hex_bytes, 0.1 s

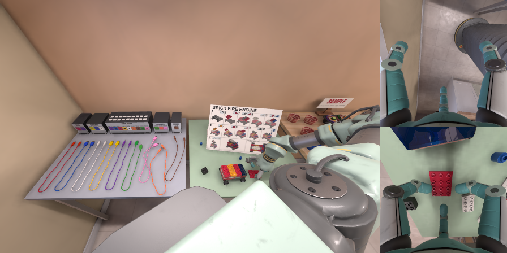R 384 695 328, 0 100 0, 52 0 86, 49, tips 0 -33 134, 28 16 133, -28 16 133. L -477 295 -79, 0 100 0, 70 0 72, 142, tips 0 82 147, 71 -41 147, -71 -41 147. Base. Head -31 45. Camera 724, 0 71 70, 100 0 0

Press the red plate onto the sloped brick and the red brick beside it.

7FD7EB821800800800A86800800800800800800800800800800800800800800800000800800800800800800800800800800800800800800
